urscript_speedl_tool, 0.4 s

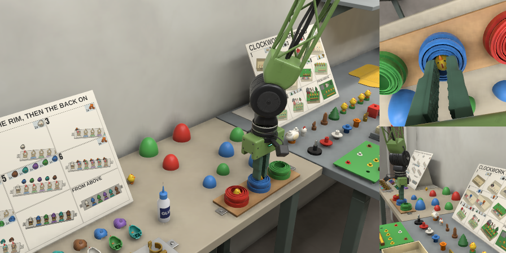R 193 664 971, 0 100 0, -76 0 -65, 12. Base. Camera 699, 1 47 88, 100 -1 0

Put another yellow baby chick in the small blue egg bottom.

speedl(in_tool([0.000, 0.000, 0.000, 0.00, 0.00, 0.00]), a=5)
rq_move(215)
set_base([0.000, 0.000, 0.000])
